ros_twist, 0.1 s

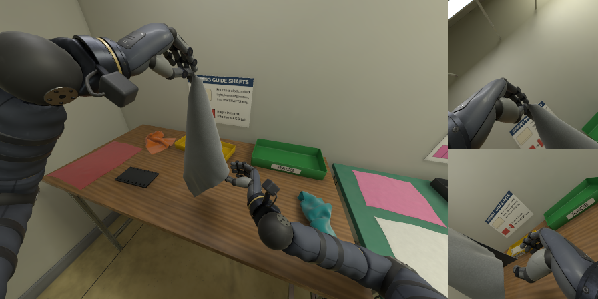R 512 -18 1052, 60 80 -9, 80 -60 0, 40, tips 15 19 124, 21 75 125, 4 74 125, -12 75 122, -28 77 109. L 507 78 1343, 75 -39 -54, -38 40 -83, 0, tips 15 -47 121, 21 -59 126, 3 -53 124, -13 -50 122, -28 -52 110. Base. Head 0 34. Camera 139 0 1386, 83 0 -56, 0 -100 0

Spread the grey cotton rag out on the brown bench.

right_twist: {linear: {x: 0.021, y: 0.020, z: 0.002}, angular: {x: -0.13, y: 0.09, z: 0.00}}
right_gripper: {position: 0.040}
right_thumb: {thumb_x: 0.000, thumb_y: 0.000, thumb_z: 0.000}
right_index: {index_x: 0.000, index_y: 0.000, index_z: 0.000}
right_middle: {middle_x: 0.000, middle_y: 0.000, middle_z: 0.000}
right_ring: {ring_x: 0.000, ring_y: 0.000, ring_z: 0.000}
right_little: {little_x: 0.000, little_y: 0.000, little_z: 0.000}
left_twist: {linear: {x: 0.000, y: 0.000, z: 0.000}, angular: {x: 0.00, y: 0.00, z: 0.00}}
left_gripper: {position: 0.000}
left_thumb: {thumb_x: 0.000, thumb_y: 0.000, thumb_z: 0.000}
left_index: {index_x: 0.000, index_y: 0.000, index_z: 0.000}
left_middle: {middle_x: 0.000, middle_y: 0.000, middle_z: 0.000}
left_ring: {ring_x: 0.000, ring_y: 0.000, ring_z: 0.000}
left_little: {little_x: 0.000, little_y: 0.000, little_z: 0.000}
cmd_vel: {linear: {x: 0.000, y: 0.000}, angular: {z: 0.00}}
head: {pan: 0.00, tilt: 0.00}
